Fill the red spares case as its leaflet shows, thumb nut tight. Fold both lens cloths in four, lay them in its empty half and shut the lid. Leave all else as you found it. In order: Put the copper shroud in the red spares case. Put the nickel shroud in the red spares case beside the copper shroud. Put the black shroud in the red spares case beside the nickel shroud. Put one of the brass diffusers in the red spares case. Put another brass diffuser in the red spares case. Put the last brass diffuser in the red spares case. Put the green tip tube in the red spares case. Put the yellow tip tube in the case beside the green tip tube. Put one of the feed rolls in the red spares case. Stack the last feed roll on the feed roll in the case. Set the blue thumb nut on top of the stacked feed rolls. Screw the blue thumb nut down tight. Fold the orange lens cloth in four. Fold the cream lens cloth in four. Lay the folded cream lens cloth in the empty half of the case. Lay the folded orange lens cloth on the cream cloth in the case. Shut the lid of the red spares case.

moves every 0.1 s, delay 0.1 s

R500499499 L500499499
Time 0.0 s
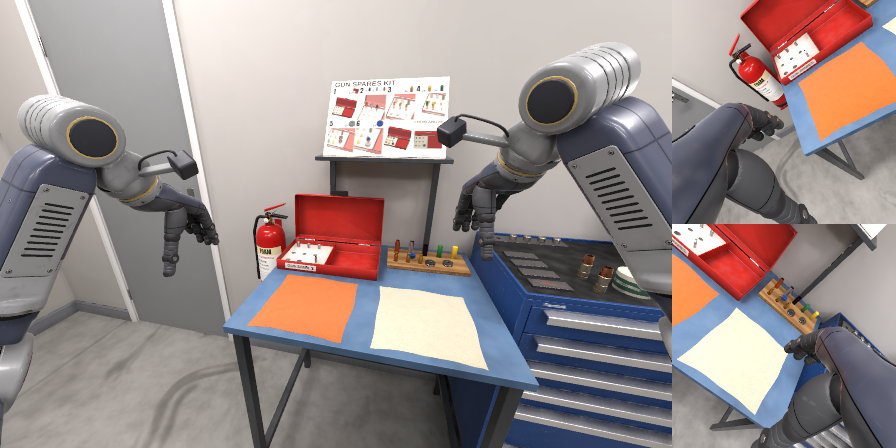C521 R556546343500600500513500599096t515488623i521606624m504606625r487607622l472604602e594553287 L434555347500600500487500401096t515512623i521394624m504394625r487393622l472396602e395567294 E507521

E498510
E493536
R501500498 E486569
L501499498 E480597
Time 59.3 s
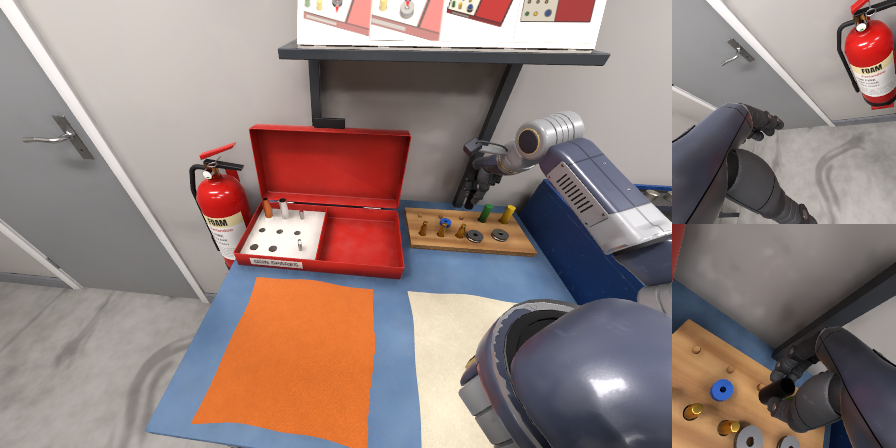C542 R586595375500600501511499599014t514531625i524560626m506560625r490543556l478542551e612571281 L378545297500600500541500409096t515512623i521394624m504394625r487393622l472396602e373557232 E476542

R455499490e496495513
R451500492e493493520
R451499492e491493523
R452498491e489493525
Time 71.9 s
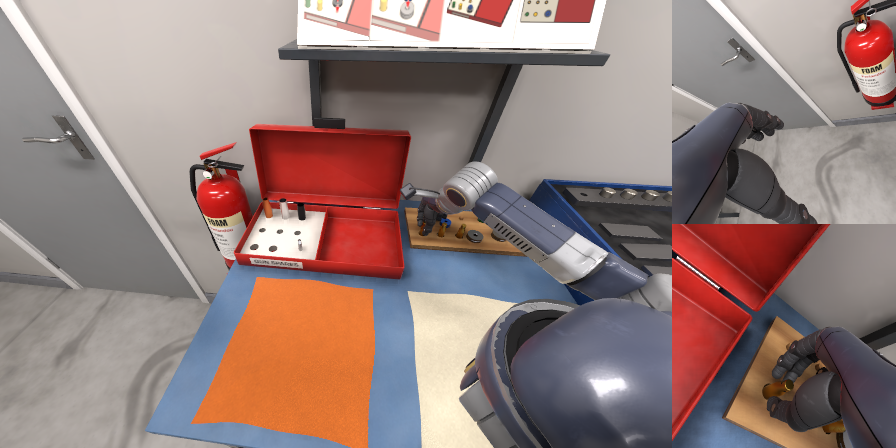C542 R559617369500600499511501599016t515532625i524564625m506562625r490540566l478539560e608581286 L378545297500600500541500409096t515512623i521394624m504394625r487393622l472396602e373557232 E476542

Rt500505500i500496500m500495500
Rt500501500i500495500m500495500
Rt500503499i500499500m500499499
Rt501510497i499498499m500497498r500500499l500500499
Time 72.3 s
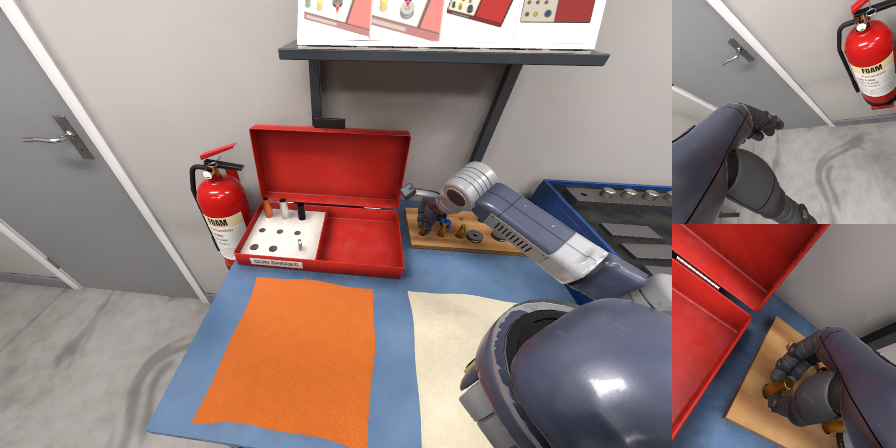C542 R559616369500600499511501599010t515534625i524560626m506558626r490540566l478539560e608581286 L378545297500600500541500409096t515512623i521394624m504394625r487393622l472396602e373557232 E476542

Rt501516495i499497498m499495497r500500497l501500497
Rt501517494i498494498m499493497
Rt501514495i499493498r500500497l501501497
Ri498491497r500500497l501501497
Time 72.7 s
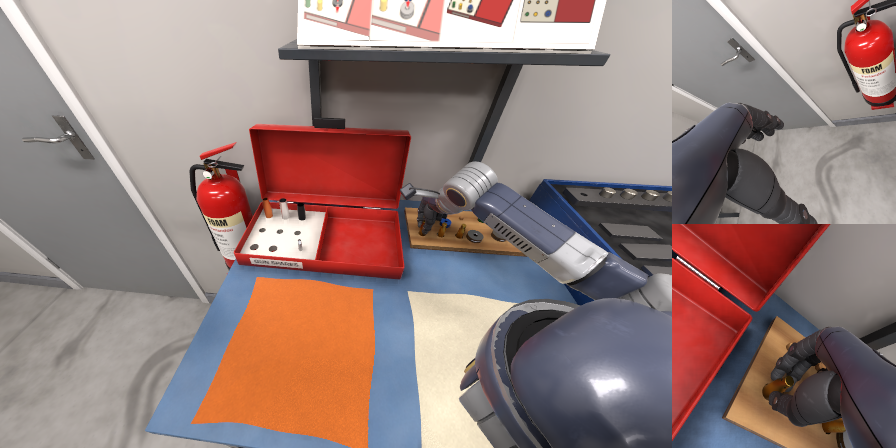C542 R559617369500600499511501599007t515538624i524562625m506557625r490540564l479539558e608581286 L378545297500600500541500409096t515512623i521394624m504394625r487393622l472396602e373557232 E476542

Ri498490497
Rr500500497l500500498
hold
Rr500501497l500500498
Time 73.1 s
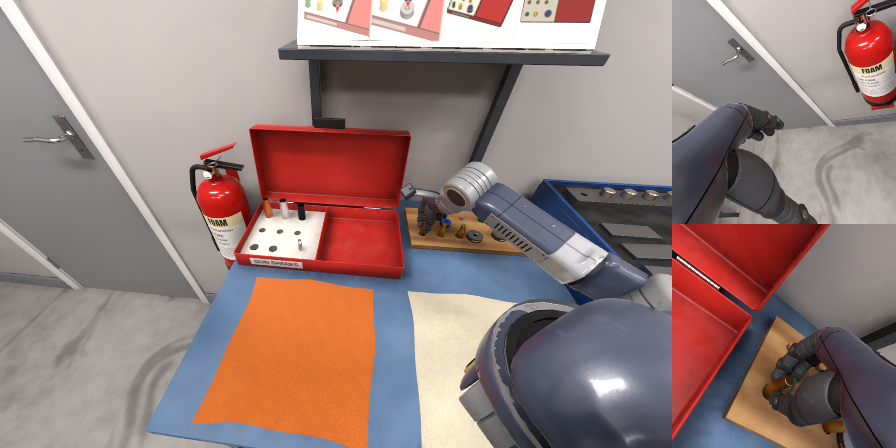C542 R559617369500600499511501599006t515538624i524561626m506556625r490540560l479540554e608581286 L378545297500600500541500409096t515512623i521394624m504394625r487393622l472396602e373557232 E476542

R500497499e501495501
R500492499
R500487499r500501498l500501499
R500485499
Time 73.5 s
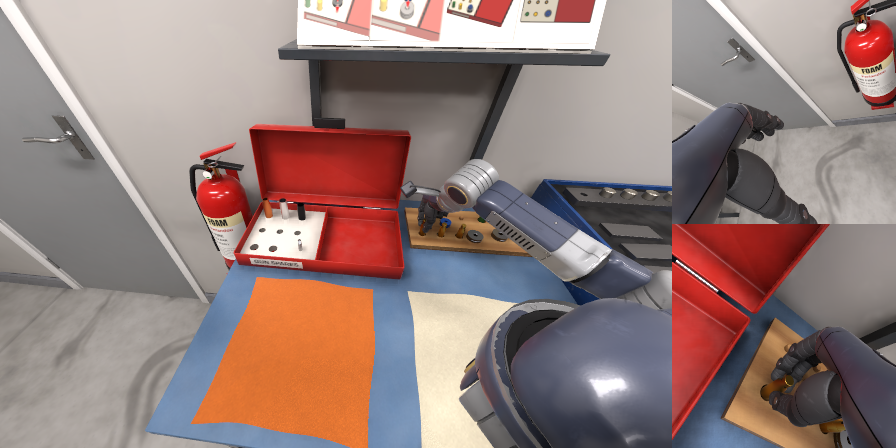C542 R559615369500600499511501599006t515538624i524561626m506556625r490541558l479540553e609580286 L378545297500600500541500409096t515512623i521394624m504394625r487393622l472396602e373557232 E476542

R500483498
R500476497r499501499l500501499
R500470497e501482505
R500468496e502480503
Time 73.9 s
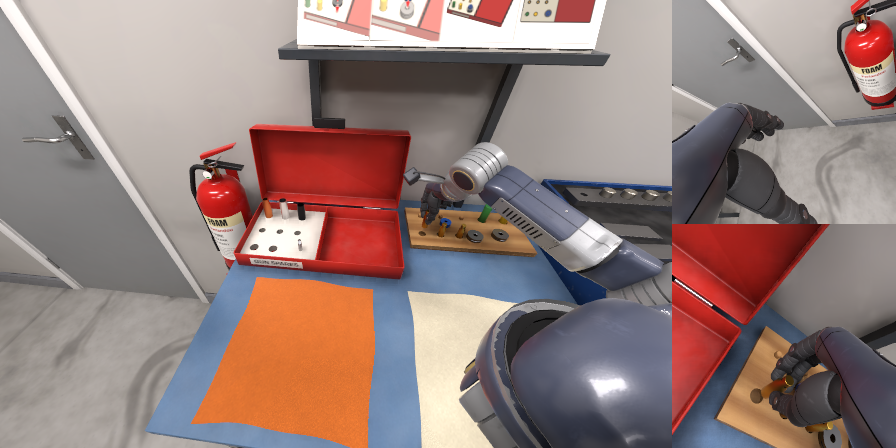C542 R559606369500600500511500599006t515537624i524561626m506556625r490542556l478541551e609576287 L378545297500600500541500409096t515512623i521394624m504394625r487393622l472396602e373557232 E476542

R494472496
R479483495
R466492494
R461495495e487492525
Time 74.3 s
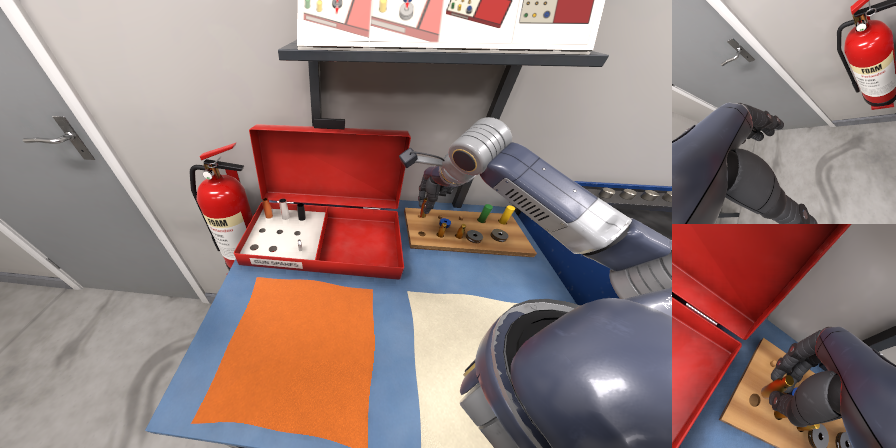C542 R553597367500600499511501599006t515538624i524561626m506556625r490542556l478542551e608569291 L378545297500600500541500409096t515512623i521394624m504394625r487393622l472396602e373557232 E476542

R458496496e482489529
R453497497e478489533
R450498499t500513496m500495498r500501500e472490536
R448499501e468493536
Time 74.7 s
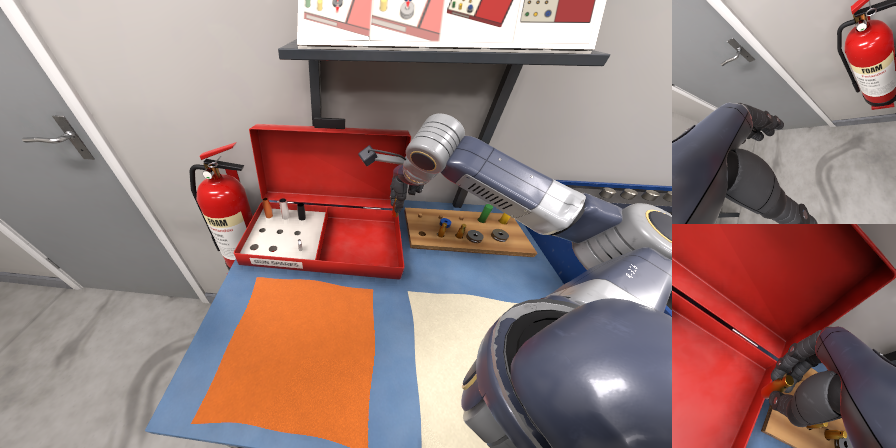C542 R533595366500600500511500599006t515537624i524561626m506556625r490542556l478542551e600564303 L378545297500600500541500409096t515512623i521394624m504394625r487393622l472396602e373557232 E476542

R448499502e463493535
R448500501e460492532
R449499500e459491528
R449499500501499501500e455494525
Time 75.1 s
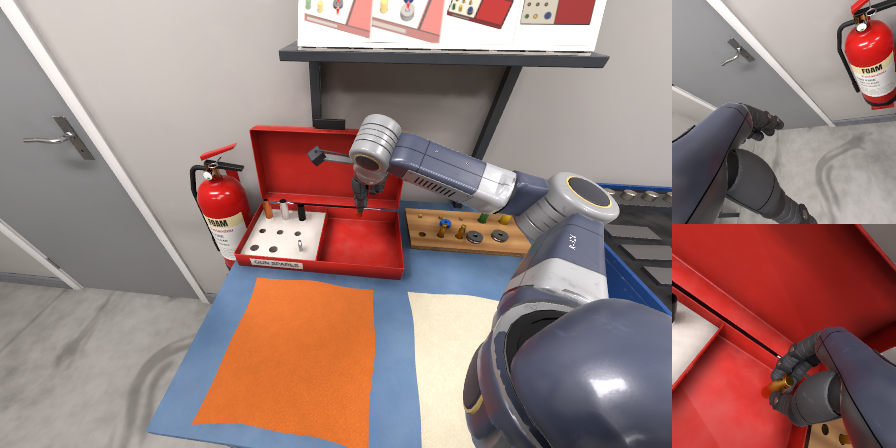C542 R510596367500600499511501599006t515537624i524561625m506557625r490543556l478542551e584561318 L378546297500600500541500409096t515512623i521394624m504394625r487393622l472396602e373557232 E476542

R448499500e454497522
R449499501e450495519
R449499501e450494515
R449499501
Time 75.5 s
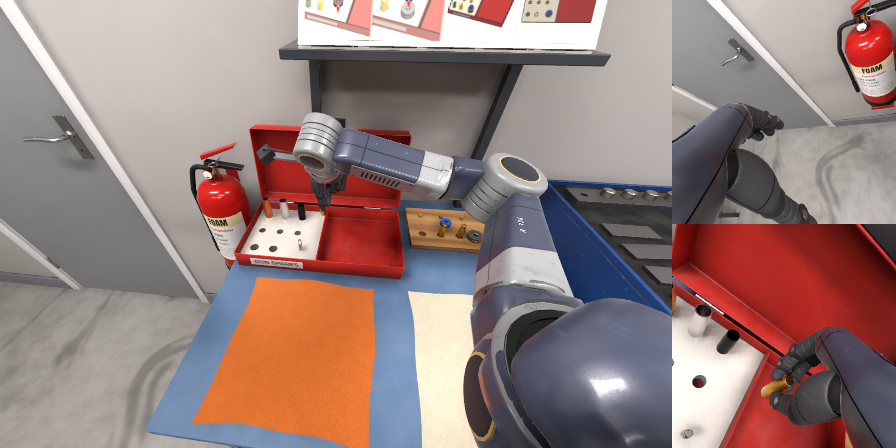C542 R488595367500600500511500599006t515537624i524561625m506557625r490543556l478542551e565558328 L379545297500600500541500409096t515512623i521394624m504394625r487393622l472396602e373557232 E476542

R449499500
R449499500
R455501501e455496500
R470506501e468500499
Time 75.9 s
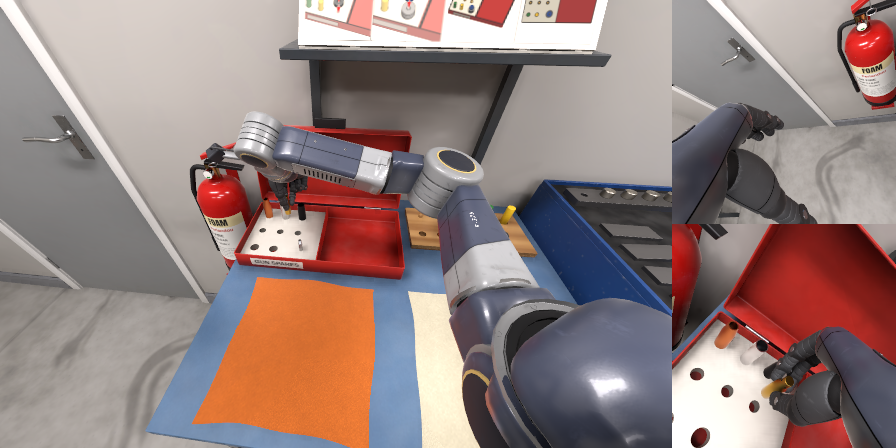C542 R463595368500600500510500599006t515537624i524561625m506557625r490543556l478542551e538556331 L379545297500600500541500409096t515512623i521394624m504394625r487393622l472396602e373557232 E476542

R484509501e483504499
R489512502
R489512502
R488511501
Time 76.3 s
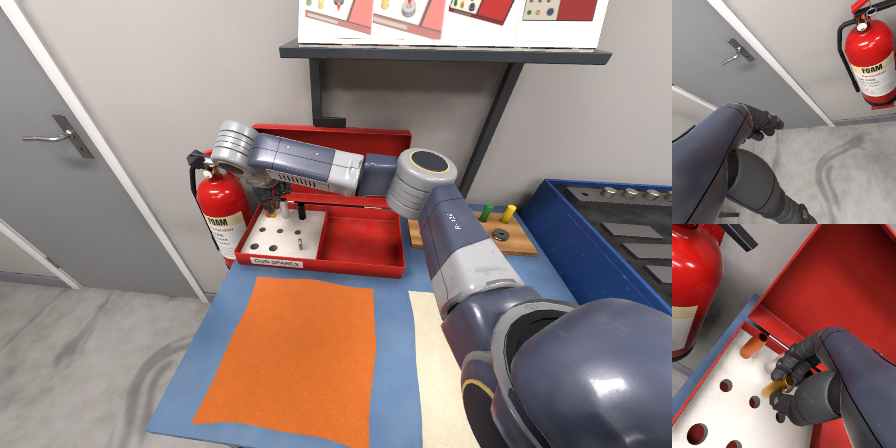C542 R457599369500600500510500599006t515537624i524561625m506557625r490543556l478542551e533557331 L379545297500600500541500409096t515512623i521394624m504394625r487393622l472396602e373557232 E476542

R487511501
R487511501
R488511501
R488511502
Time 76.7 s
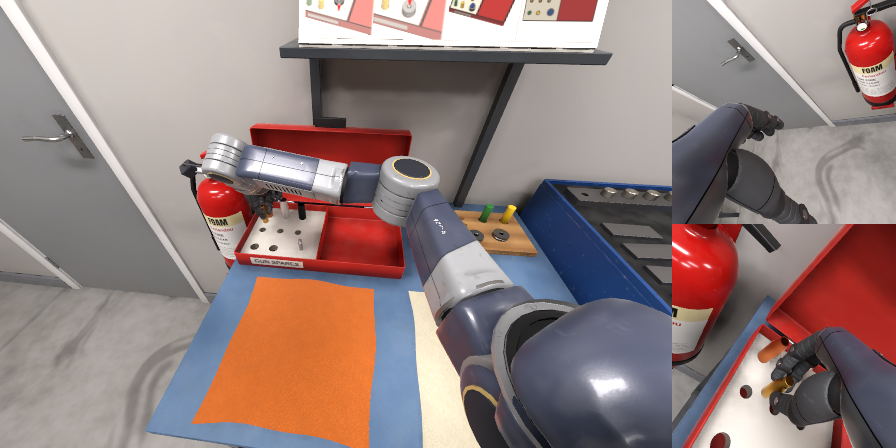C542 R450605370500600500510500599006t515537624i524561625m506557625r490543556l478542551e526561330 L379545297500600500541500409096t515512623i521394624m504394625r487393622l472396602e374557232 E476542

R490509502
R495505500
hold
Rt500513495i498490496m501496498
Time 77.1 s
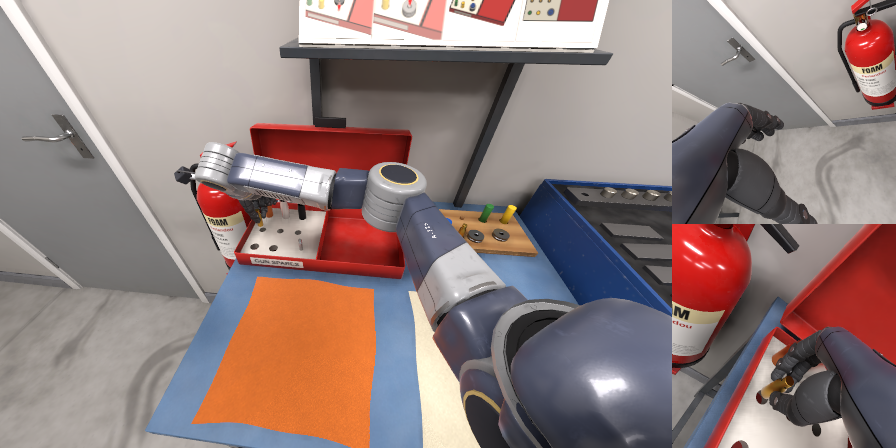C542 R447608370500600500510500599006t515537624i524561625m506557625r490543556l478542551e522562329 L379545297500600500541500409096t515512623i521394624m504394625r487393622l472396602e374557232 E476542

hold
hold
hold
R502501499
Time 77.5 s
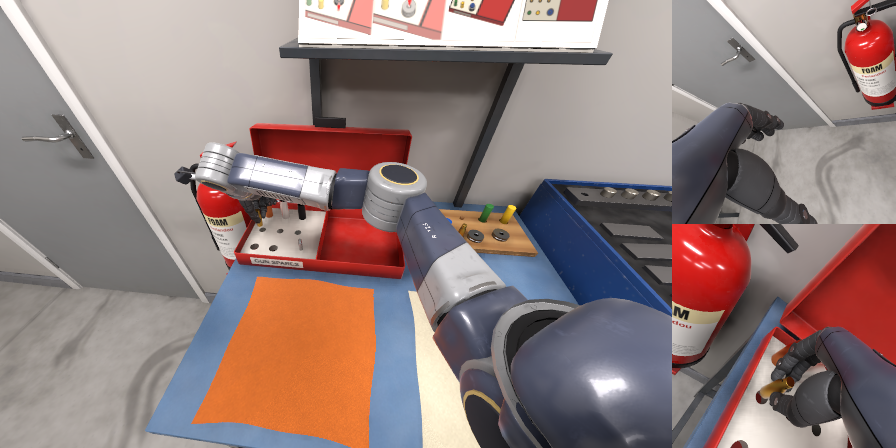C542 R447608370500600500510500599006t514537624i524560625m507557625r490543556l478542551e522562329 L379545297500600500541500409096t515512623i521394624m504394625r487393622l472396602e374557232 E476542

R503503498500501500500
R504504498
R503504499
R503504499
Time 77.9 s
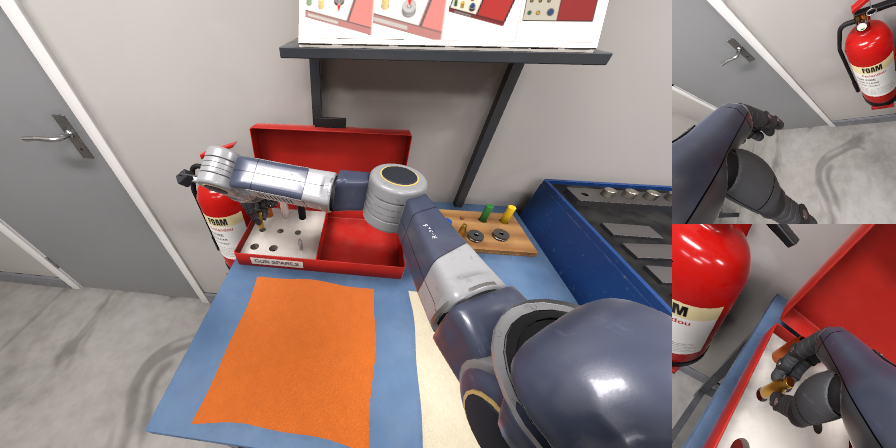C542 R448610370500600500511500599006t514537624i524560625m507557625r490543556l478542551e523563329 L379545297500600500541500409096t515512623i521394624m504394625r487393622l472396602e374557232 E476542

R502504499
R501504499
R501504499
R501504499
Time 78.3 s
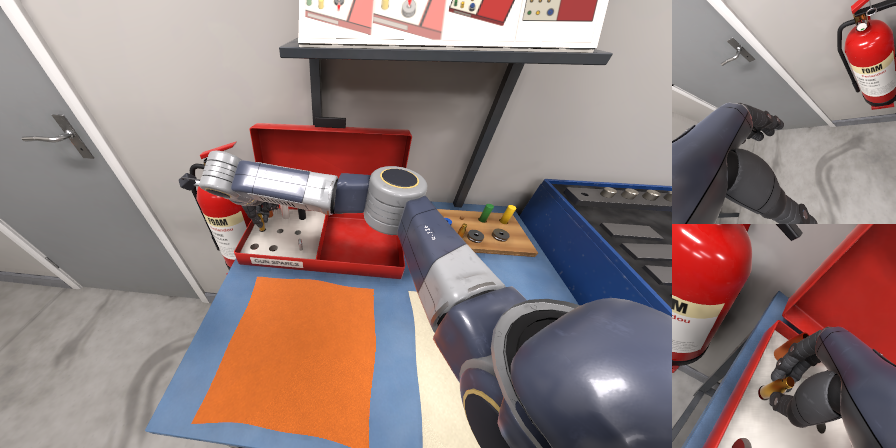C542 R448612370500600500511500599006t514537624i524560625m507557625r490543556l478542551e523564329 L379545297500600500541500409096t515512623i521394624m504394625r487393622l472396602e373557232 E476542

R501504499
R501504500
R501504500e498498500
R502504499e498499500
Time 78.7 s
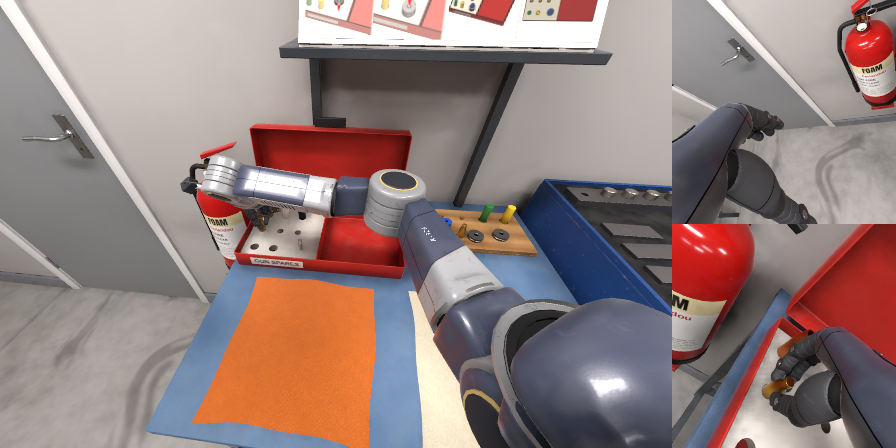C542 R448614370500600500511500599006t514537624i524560625m507557625r490543556l478542551e523565329 L379545297500600500541500409096t515512623i521394624m504394625r487393622l472396602e374556232 E476542

R502504499
R502504499500500500500
R501504499
R501502500
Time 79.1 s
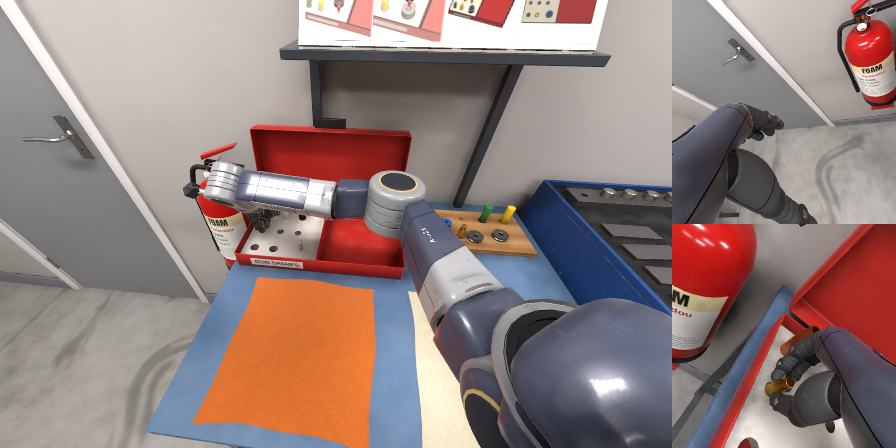C542 R448617370500600500511500599006t514537624i524560625m507557625r490543556l478542551e523566329 L379545297500600500541500409096t515512623i521394624m504394625r487393622l472396602e373557232 E476542

hold
Rt501513496
R501499499
Rt501511497i499492498
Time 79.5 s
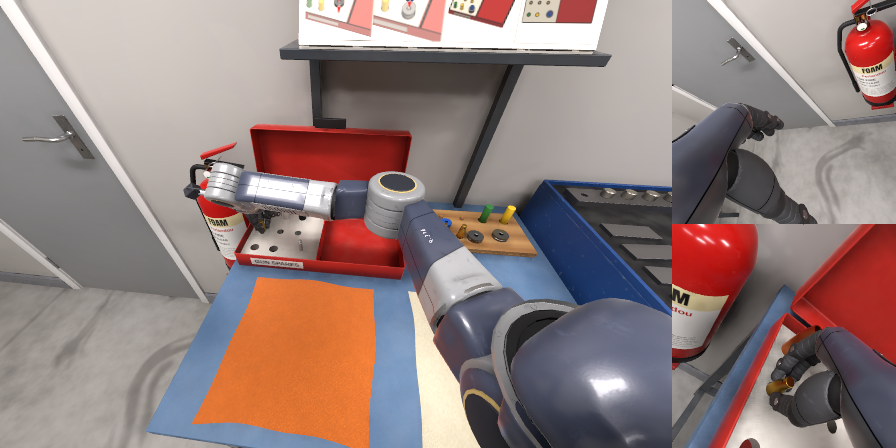C542 R448617370500600500511500599007t514537624i524560625m507557625r490543556l478542551e523567329 L379545297500600500541500409096t515512623i521394624m504394625r487393622l472396602e373557232 E476542

Rt500505498i500497499m500498499
Rt500499500i500501500m500501500
Rt500498500i499502500m500502500
Rt500497500i499503500m500503500
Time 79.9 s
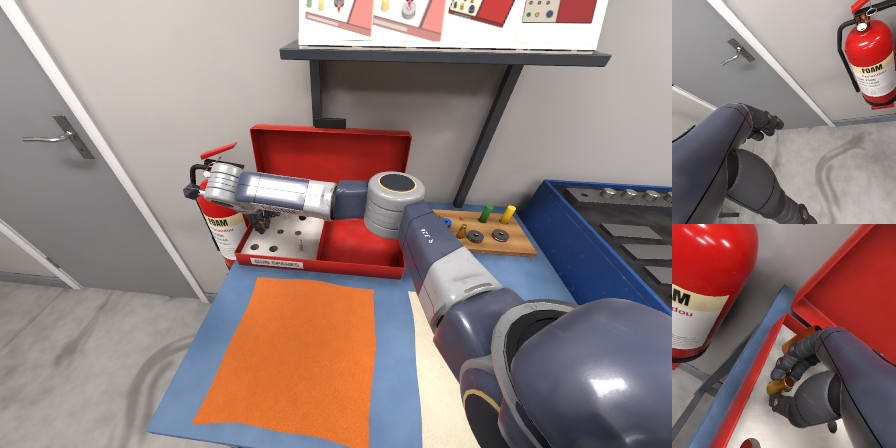C542 R448617370500600500511500599009t514535625i524562625m507557625r490543556l478542551e523567329 L379545297500600500541500409096t515512623i521394624m504394625r487393622l472396602e373557232 E476542

Rt500497500i500504500m500505500
Rt500494500i500506500m500507500r500498503l501498502
Ri500503500r500497504l501497503
Rt501496500i500499500r500500505l500498505
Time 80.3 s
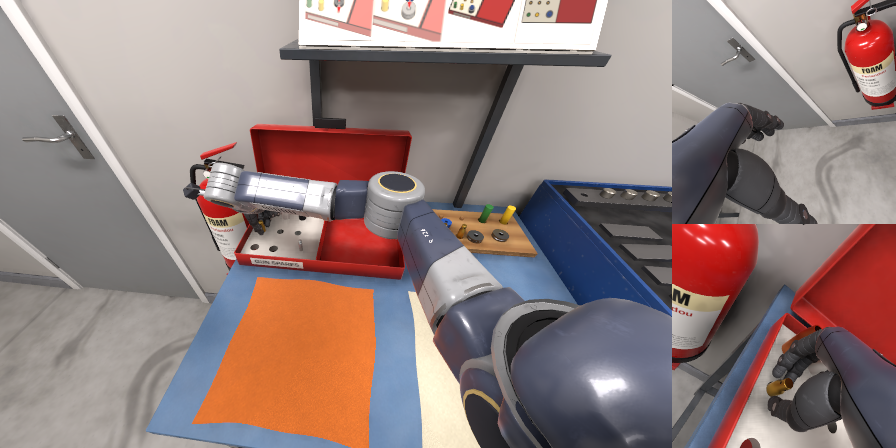C542 R448617370500600500511500599021t514529625i524568625m507565625r490541558l479540553e523567329 L379545297500600500541500409096t515512623i521394624m504394625r487393622l472396602e373557232 E476542

Ri500498500r500500503
Rr500500502l500500502
Rr500500502l501500502
Rr500500502
Rr500500502l501500502
Rr500500502l500500502
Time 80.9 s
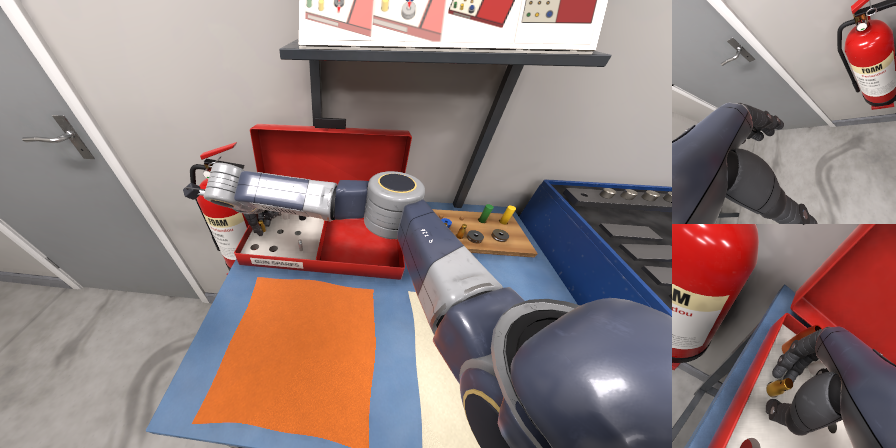C542 R448617370500600500511500599023t515528625i524566625m507566625r490541563l479539558e523567329 L379545297500600500541500409096t515512623i521394624m504394625r487393622l472396602e373557232 E476542

Rr500500502
R502492499
R502483499r500499501
R501477500r500499501
R501477499
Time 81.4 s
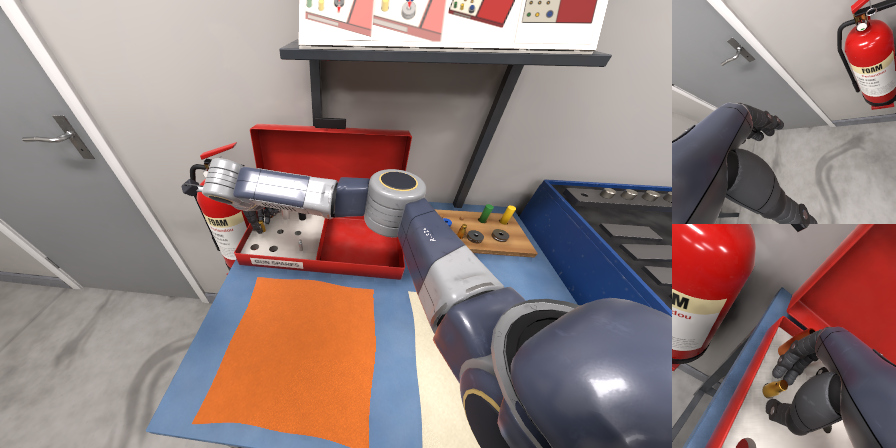C542 R448614370500600500511500599023t515528625i524566625m507566625r490541565l478539559e523565329 L379545297500600500541500409096t515512623i521394624m504394625r487393622l472396602e373557232 E476542

R501477499
R502478499t500498500i500502500m500503500e499486499
R509479497t500496500i500504500m500504500e505487501
R519481495i500503500
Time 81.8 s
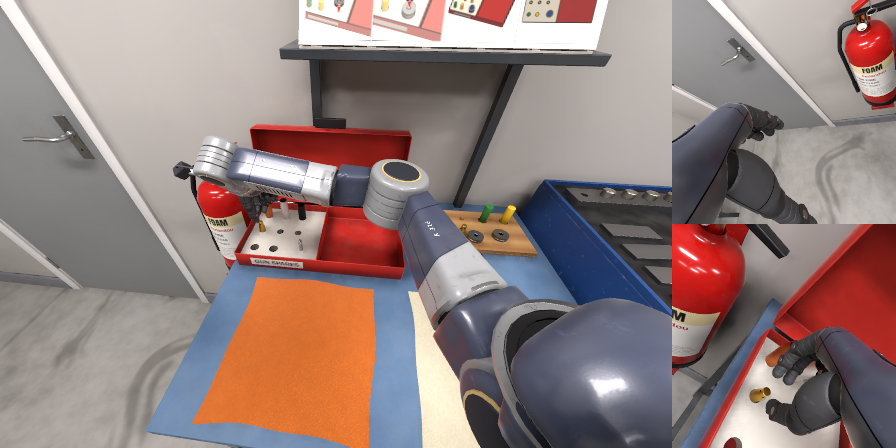C542 R448604370500600500511500599023t515528625i524566625m507566625r490540566l478539559e523560329 L379545297500600500541500409096t515512623i521394624m504394625r487393622l472396602e373557232 E476542

R524482493t500498500
R526483492
R534488494500497500500
R546495496500494500500e548501503
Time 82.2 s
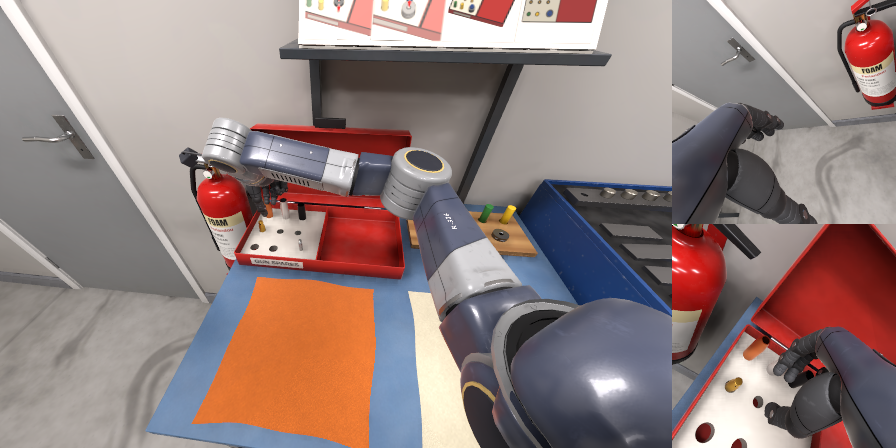C542 R457596367500600500511500599030t515524625i524569625m507570625r490540566l478539559e532557330 L379545297500600500541500409096t515512623i521394624m504394625r487393622l472396602e373557232 E476542

R554499497499492500500e558502499
R555500497499492500500e558503494
R555500497500492500500
R554499496500492500500
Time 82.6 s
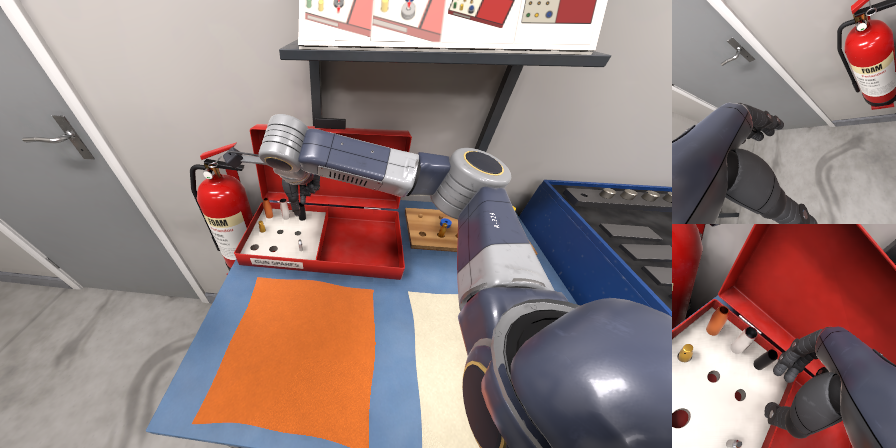C542 R481595366500600500499500600030t515524625i524569625m507570625r490540566l478539559e562559328 L379545297500600500541500409096t515512623i521394624m504394625r487393622l472396602e373557232 E476542

R554499497499492499500
R553500497499492500500e551509475
R553500497500492500500e550508470
R554499497500492500500e547512466
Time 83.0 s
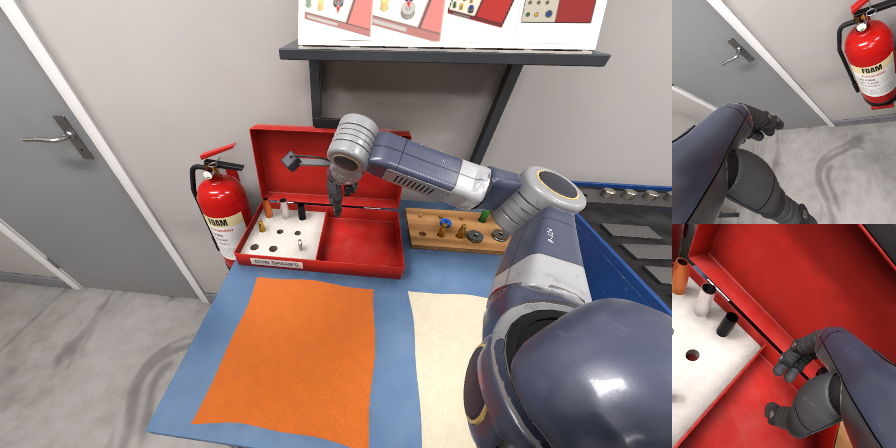C542 R501595365500600500488500599030t515524625i524569625m507570625r490540566l478539559e580562321 L379545297500600500541500409096t515512623i521394624m504394625r487393622l472396602e373557232 E476542

R554500497500492500500e542514463
R554500497500492500500e537515461
R553499496500492500500e532514460
R553500497499492500500e525514462
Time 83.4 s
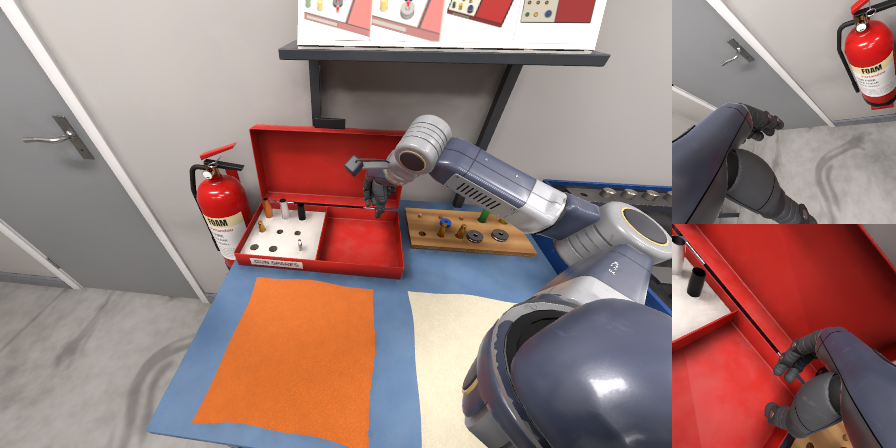C542 R527595364500600500475499597030t515524625i524569625m507570625r490540566l478539559e602569300 L378545297500600500541500409096t515512623i521394624m504394625r487393622l472396602e373557232 E476542

R549501499500494499500e519512467
R543504502e513511474
R539505504e509510479
R539505504e508508479
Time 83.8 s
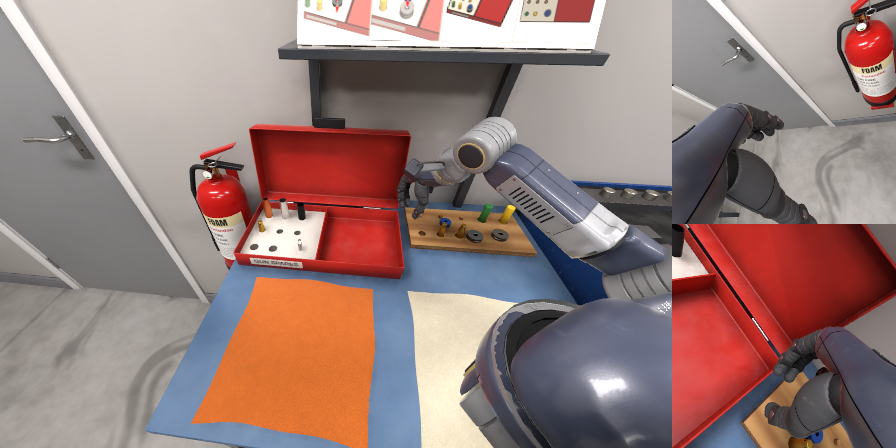C542 R548596364500600500468500595030t515524625i524569625m507570625r490540566l478539559e609574287 L378545297500600500541500409096t515512623i521394624m504394625r487393622l472396602e373557232 E476542

R539505504
R539506504
R531510503
R520515502
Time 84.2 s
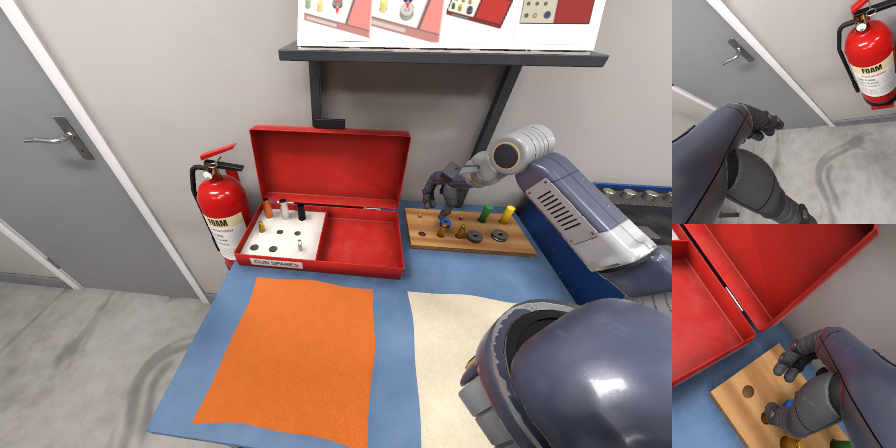C542 R564599367500600500468500595030t515524625i524569625m507570625r490540566l478539559e611579280 L378545297500600500541500409096t515512623i521394624m504394625r487393622l472396602e373557232 E476542

R515517502
R514517501500500500500e500508493
R510515500
R503513499
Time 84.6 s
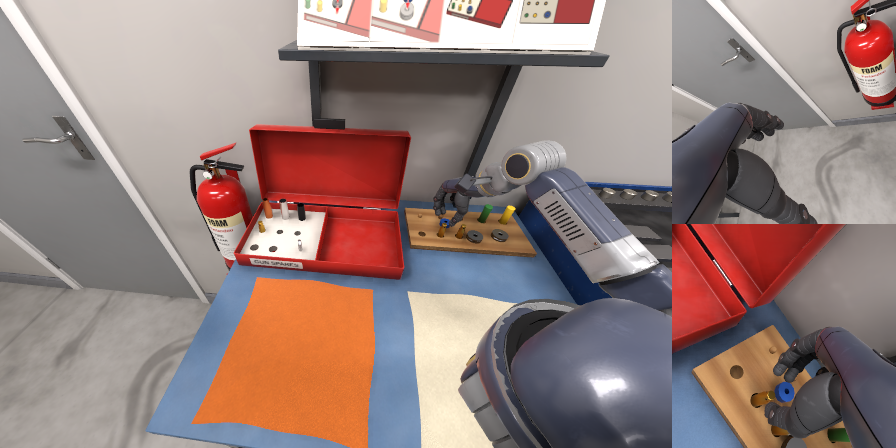C542 R571607367500600500468500595030t515524625i524569625m507570625r490540566l478539559e611583277 L378545297500600500541500409096t515512623i521394624m504394625r487393622l472396602e373557232 E476542

R500512499
R499512499
R499512499
R500512499
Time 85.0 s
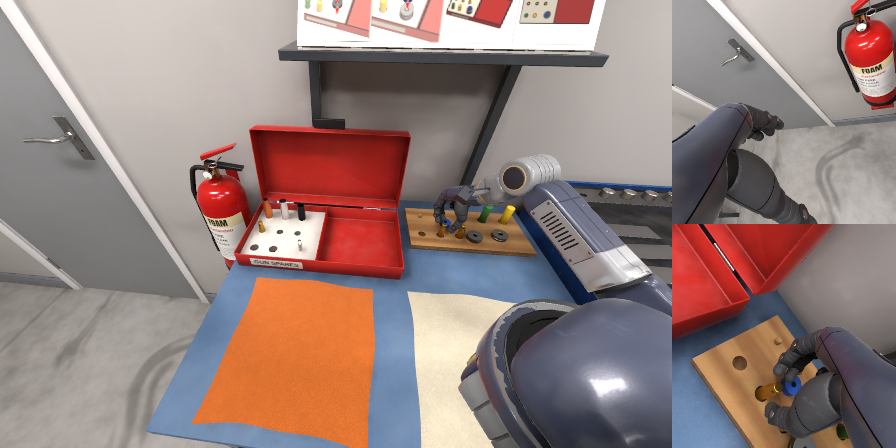C542 R571612368500600500468500595030t515524625i524569625m507570625r490540566l478539559e611586276 L378545297500600500541500409096t515512623i521394624m504394625r487393622l472396602e373557232 E476542

R500508499
hold
hold
hold
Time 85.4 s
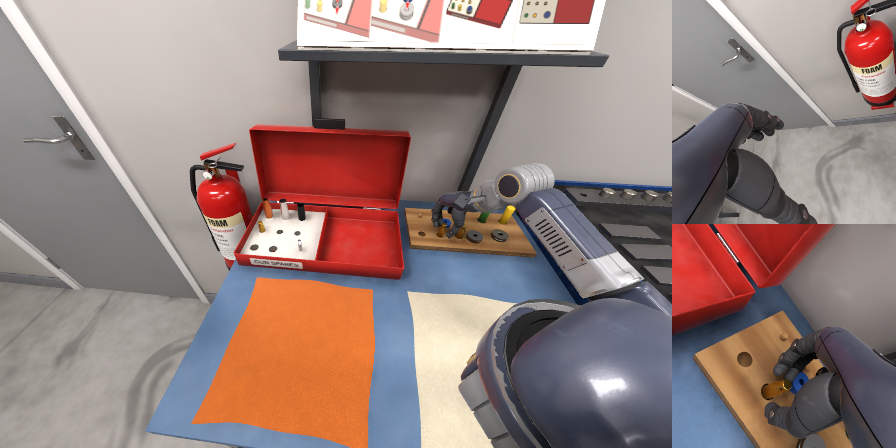C542 R571616368500600500468500595030t515524625i524569625m507570625r490540566l478539559e610588275 L378545297500600500541500409096t515512623i521394624m504394625r487393622l472396602e373557232 E476542

hold
Rt500506500i500496500m500495500
hold
Rt500506500i500495500m500495500
Rt500505500i500495500m500495500
Rt500505500i500495500m500495500
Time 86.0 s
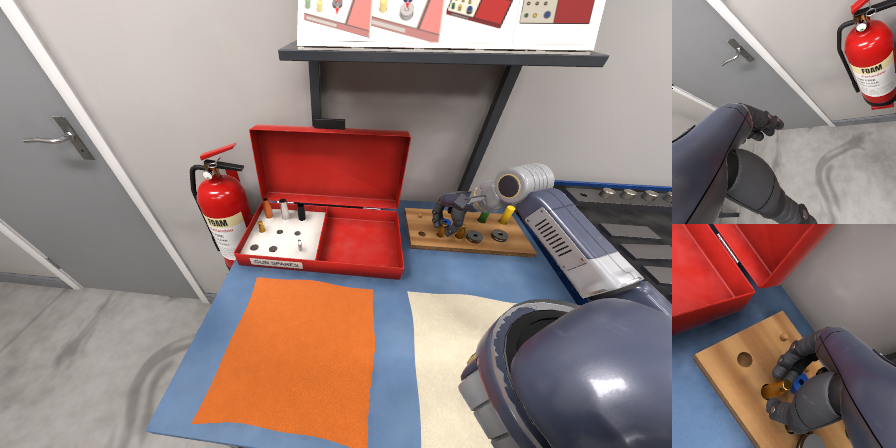C542 R571616368500600500468500595019t515530625i524564625m507564625r490540566l478539559e610588275 L378545297500600500541500409096t515512623i521394624m504394625r487393622l472396602e373557232 E476542

Rt500505500i500495500m500495500
Rt500505500i500495500m500495500
Rt500500499i500499500m500495500
Rt500505498i499498499m499498499
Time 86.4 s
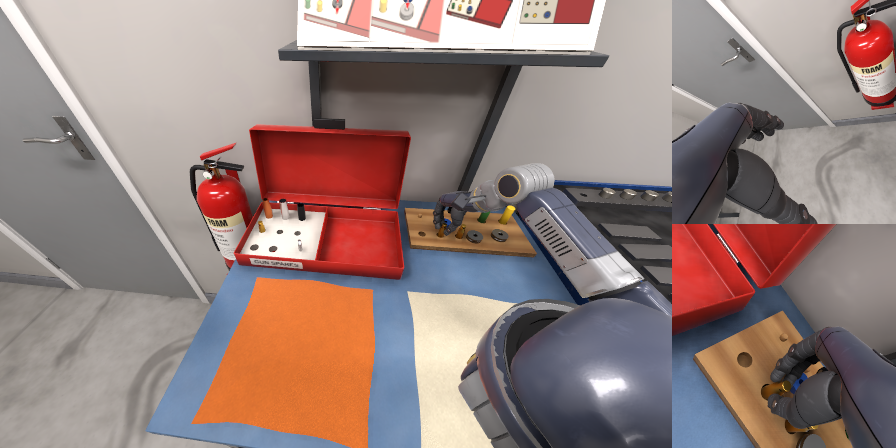C542 R571615368500600500468500595010t515534625i524560626m507560626r490540566l478539559e610588275 L378545297500600500541500409096t515512623i521394624m504394625r487393622l472396602e373557232 E476542

Rt501511496i499496498m499497497r500500497l501501498
Rt501513496
Rt501511497m500496498r500500497l501501497
Ri499495499r500500497
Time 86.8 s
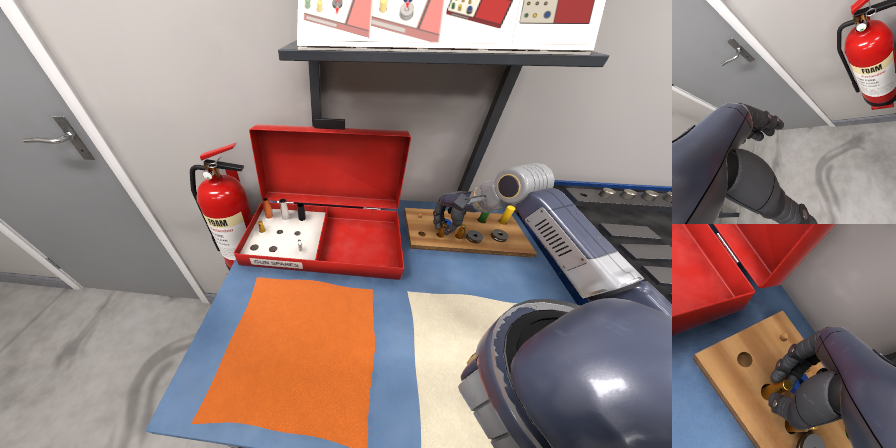C542 R571616368500600500468500595008t515536624i524560625m506559625r490540564l479540558e610588275 L378545297500600500541500409096t515512623i521394624m504394625r487393622l472396602e373557232 E476542

Ri499494498r500500497l500500498
Rr500500497l500500498
Rr500500497l500500498
Rl500501498
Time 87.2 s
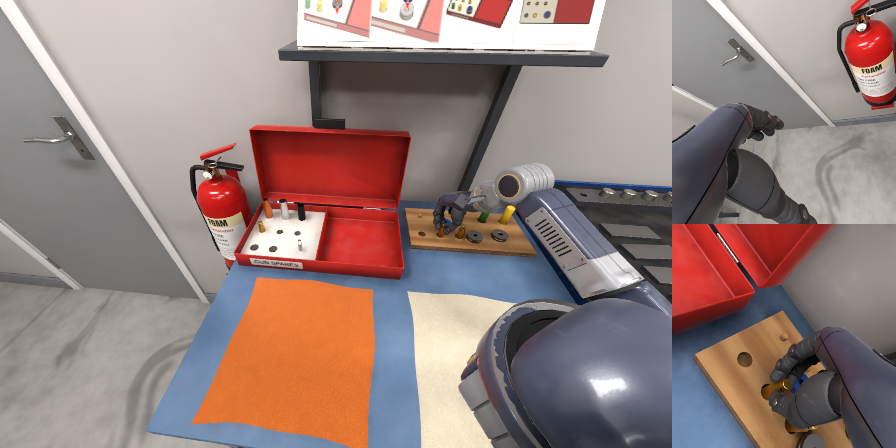C542 R571616368500600500468500595008t515536624i524560625m506559625r490540561l479540555e610588275 L378545297500600500541500409096t515512623i521394624m504394625r487393622l472396602e373557232 E476542

Rt501510497m500495498r500501497l500501498
Ri498494498l500501498
R500497499t501511497l500501498
R500492499t501511496i499493498r500501499
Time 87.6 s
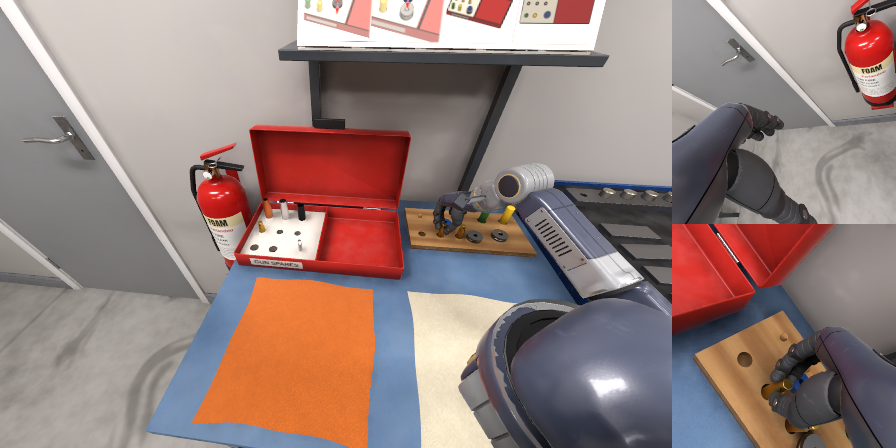C542 R571615368500600500468500595008t515536624i523560625m506559625r490541557l478541552e610588275 L378545297500600500541500409096t515512623i521394624m504394625r487393622l472396602e373557232 E476542

R500487499i499493498
R500485498t501512496r499502499e503489503
R500482498
R500477497
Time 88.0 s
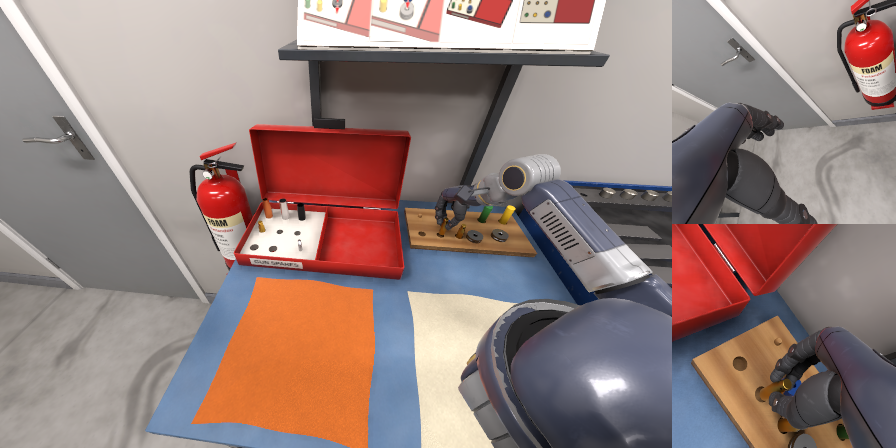C542 R571609367500600500468500595008t515536624i524560625m506559625r490543556l478542551e611584276 L378545297500600500541500409096t515512623i521394624m504394625r487393622l472396602e373557232 E476542

R500473497i498492497m500494498
R500471497
R495475496500502500500e502482506
R481486497500508500500
